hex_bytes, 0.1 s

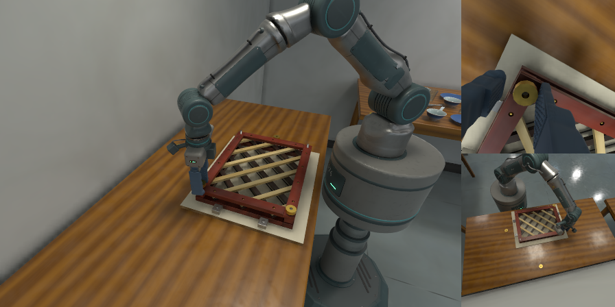R -79 500 597, 2 100 9, 15 -9 98, 41. Base. Camera 576, 1 56 83, 100 -2 0

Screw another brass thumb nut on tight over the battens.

8017F47FF8007FE821CF9800800800
